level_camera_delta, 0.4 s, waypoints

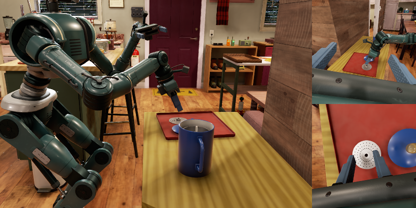R 93 332 1030, 40 91 8, 19 0 -98, 38. L -8 59 1329, 38 7 -92, -90 24 -36, 110. Base. Camera 399, 0 30 95, 100 -1 0

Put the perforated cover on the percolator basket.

R503544498500501500500 L500500500
